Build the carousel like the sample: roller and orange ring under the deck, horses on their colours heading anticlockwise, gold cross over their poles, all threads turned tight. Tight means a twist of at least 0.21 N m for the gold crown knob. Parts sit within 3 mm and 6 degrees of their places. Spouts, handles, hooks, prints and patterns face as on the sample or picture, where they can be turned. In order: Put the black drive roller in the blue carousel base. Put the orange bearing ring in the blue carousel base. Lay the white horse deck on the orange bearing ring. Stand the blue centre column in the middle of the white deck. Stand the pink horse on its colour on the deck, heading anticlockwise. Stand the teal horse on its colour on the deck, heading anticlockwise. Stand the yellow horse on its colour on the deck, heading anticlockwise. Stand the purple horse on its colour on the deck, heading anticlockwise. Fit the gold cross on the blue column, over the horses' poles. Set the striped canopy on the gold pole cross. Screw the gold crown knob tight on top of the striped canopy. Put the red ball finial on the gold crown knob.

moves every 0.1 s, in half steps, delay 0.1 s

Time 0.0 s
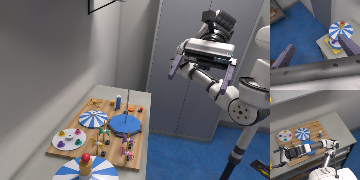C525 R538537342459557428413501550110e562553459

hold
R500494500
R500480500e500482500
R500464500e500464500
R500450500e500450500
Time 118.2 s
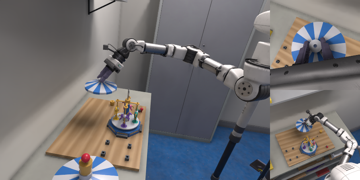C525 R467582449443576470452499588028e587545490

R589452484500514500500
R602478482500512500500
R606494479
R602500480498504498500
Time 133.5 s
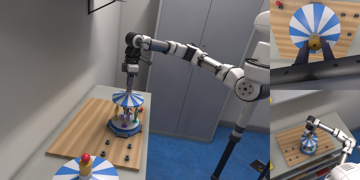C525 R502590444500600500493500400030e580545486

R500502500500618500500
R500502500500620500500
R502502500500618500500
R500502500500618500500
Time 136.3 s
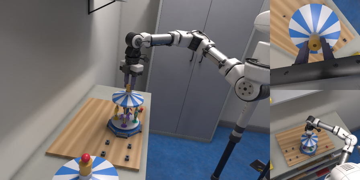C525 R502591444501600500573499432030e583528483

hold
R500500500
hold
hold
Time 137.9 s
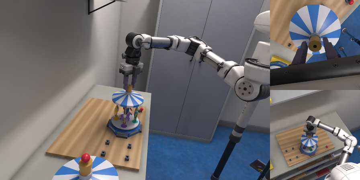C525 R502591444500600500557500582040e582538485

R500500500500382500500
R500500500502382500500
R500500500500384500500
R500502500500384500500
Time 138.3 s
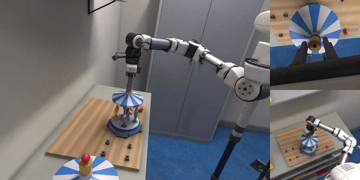C525 R502591444501600500470500595040e581542486

R500502500500382500500
R500500500500382500500
R500500500500382500500
R500500500500384500500
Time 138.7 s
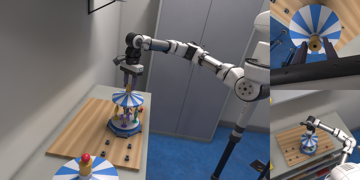C525 R502591444500600500414500552040e580545486

R502500500500382500500
R500500500500382500500
R500500500500382500500
R500500500502384500500e498500498
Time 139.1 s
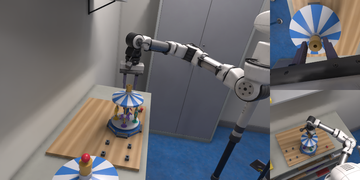C525 R502591444500600500404500473040e580547486

R500500500502384500500e504484499
R500500500500382500500
R500498500500382500500
R500500500500382500500
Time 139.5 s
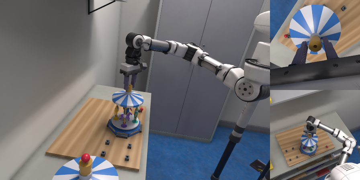C525 R502591444500600500463500407040e580546486

R500500500500382500500
R500500500500390500486
R500500500500426500500
R500500500500472500500
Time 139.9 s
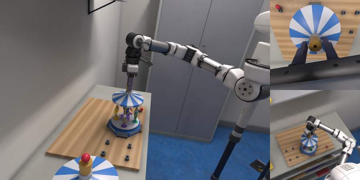C525 R502591444500600500523500403033e580548486

R500500500500534500500
R500500500500584500500
R500500500500612500500
R500500500500618500495
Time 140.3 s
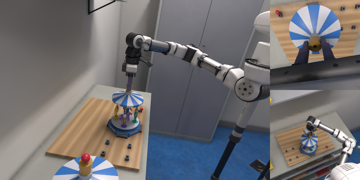C525 R502591444500600500479500402030e580546486

R500500500500618500500
R500500500500618500500
R500500500500618500500
R500500500500618500500
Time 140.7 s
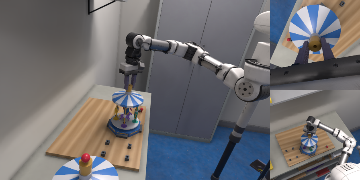C525 R502591444500600500414500449030e581543486

R500500500500618500500
R500500502498618500500
R500500502498618500500e502490500
R500500500500618500500
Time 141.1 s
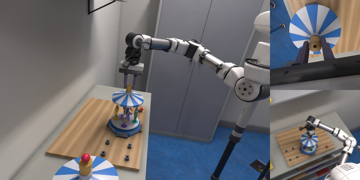C525 R502591444501600500407500538030e581540486

R500500500500618500500
R500500500500618502500
R500500500500618502500
R500500500500618502500
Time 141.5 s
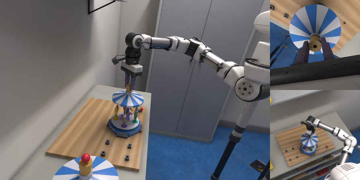C525 R502591444501600500455500589030e582537485

R500500500500618502500
R500500500500618502500
R500500500500618502500
R500500500500618502500
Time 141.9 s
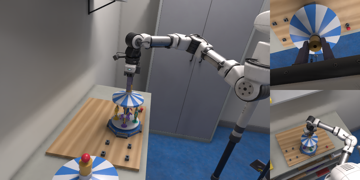C525 R502591444501600500544500590030e582532484

R500500500500618502500
R500500500500618502500e502494500
R498500500500618502500e498508502
R498500500500618502500
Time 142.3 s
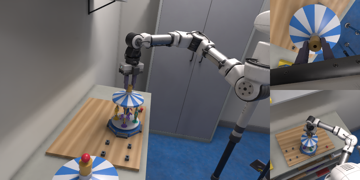C525 R502591444501600500592499539030e583530484

R498500500500618502500e500496498
R500500500500618502500e500504502
R500500500500618502500
R500500500500610502510
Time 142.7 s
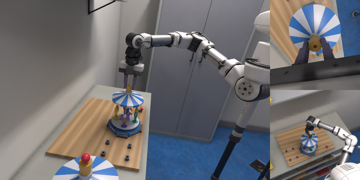C525 R502591444501600499591499459030e583529483

R500500500502576500500
R498500500502536500500
hold
R500500500500502502500
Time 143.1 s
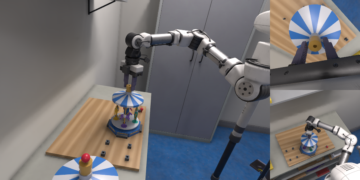C525 R502591444501600500572499430040e583527482

hold
hold
hold
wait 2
R500500500500454500500
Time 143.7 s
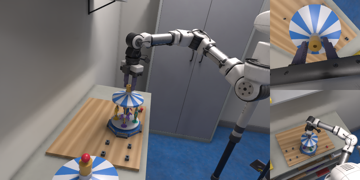C525 R502591444500600500571500430040e583526482

R500500500500408500500
R500500500500384500500
R500500500502384500500e494534509
R500500500502382500500
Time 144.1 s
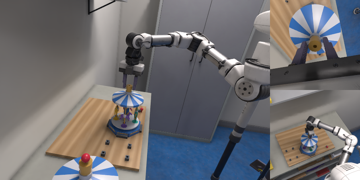C525 R502591444500600500600500492040e583532484

R500502500500382498500
R500500500500382498500
R500500500500382500500
R500500500500382502500
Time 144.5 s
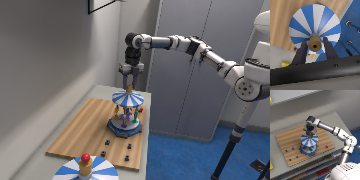C525 R502591444501600500573500568040e582537485

R500502500500382500500
R500500500500382500500
R500500500500382500500
R500500500500382500500
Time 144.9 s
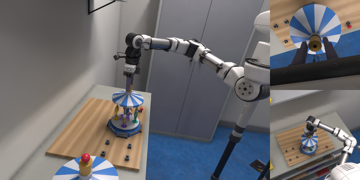C525 R502591444500600500490500600040e581540486

R500500500502382500500
R500500500502382500500
R500500500500382500500
R500500500500382500500
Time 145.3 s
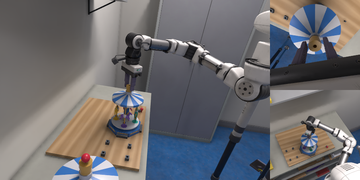C525 R502591444500600500427500568040e581543486

R500500500500382500500
R500500500500382500500
R500502500500384500500
R500502500500384500500e496520501
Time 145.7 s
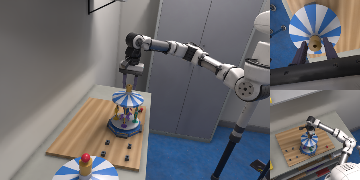C525 R502591444500600500401500484040e580546486

R500500500500382500500
R500500500500382500500e502490500
R500500500502382500500
R502498500502382500500
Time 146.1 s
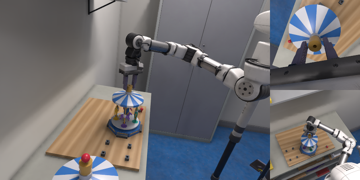C525 R502591444500600500445500417040e580546486

R500500500500382500500
R500502500500382498500
R500500502500388500485
R500500500500424500500
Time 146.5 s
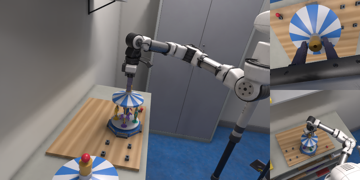C525 R502591444500600500520500402040e580548486

R500500500500464500500
hold
hold
hold
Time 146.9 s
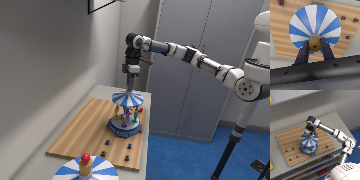C525 R502591444500600500528500404030e580549486

hold
hold
R500500500500546500500
R500500500500590500500
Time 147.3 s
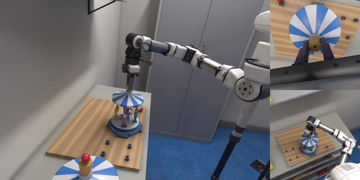C525 R502591444500600500518500402030e580548486

R500500500500616500500
R500500500500618500500
R500500500500618500500
R500500500500618500500
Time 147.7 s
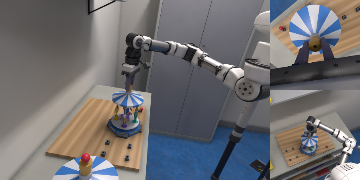C525 R502591444500600500441500419030e580545486

R500500500500618500500
R500500500500620500500
R500500500500620500500
R500500500500618500500
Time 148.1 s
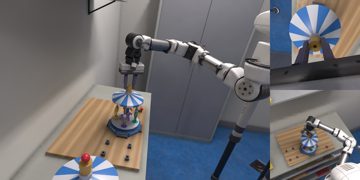C525 R502591444500600500401500488030e581542486

R500500500500618500500
R500500500500618500500
R500500500500618500500
R500500500500618500500
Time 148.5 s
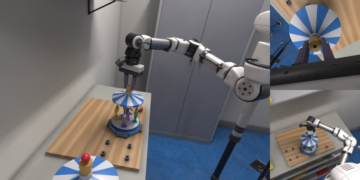C525 R502591444501600500431500572030e581538485

R500500500500620502500
R500500500500620502500
R500500500500618502500
R500500500500618502500
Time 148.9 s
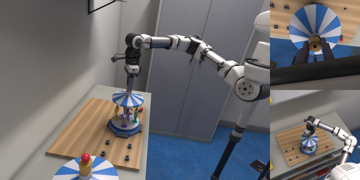C525 R502591444501600500496500600030e582534484

R500500500500618502500
R500498500500618502500
R500498500500618502500
R500500500500618502500e502500502
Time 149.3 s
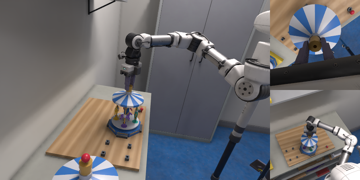C525 R502591444501600500577499563030e583528483

R500500500500618502500e501508504
R498500500500618502500
R498498500500620502500e500500500
R498498500500620502500e500504502
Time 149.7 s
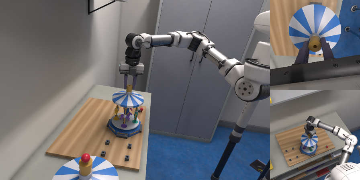C525 R502591444501600500600499497030e583529483

R500498500500618502500
R500498500500610502500
R498498500500574502500
hold
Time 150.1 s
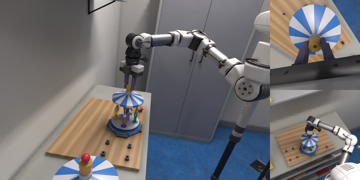C525 R502591444501600500573499431030e583527482

R500500500500486500500
hold
hold
hold
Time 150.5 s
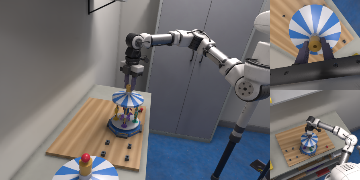C525 R502591444501600500577499436030e583527483

hold
R500500500500512500500
R500500500500524500500
R500500500500522500500
